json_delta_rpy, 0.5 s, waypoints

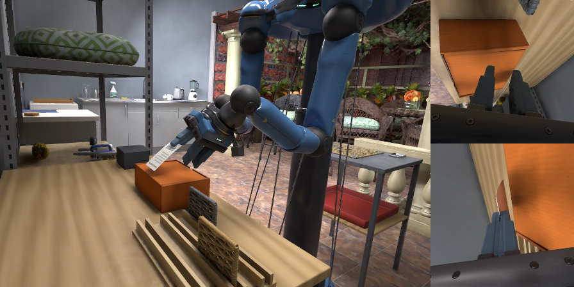R 520 -7 167, 83 5 -56, -56 -4 -83, 0. L 527 128 149, 38 -50 -78, 92 11 38, 24. Base. Camera 837 770 346, -50 -84 -20, -86 50 5

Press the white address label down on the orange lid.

{"right": {"position": {"x": -21.2, "y": -1.5, "z": -47.1}, "rotation": {"roll": 0.2, "pitch": -0.1, "yaw": 0.2}}, "left": {"position": {"x": 21.7, "y": -83.5, "z": -18.6}, "rotation": {"roll": -12.1, "pitch": 13.9, "yaw": 6.3}}, "base": {"forward": 0.1, "left": 0.0, "turn_left": 0.0}}
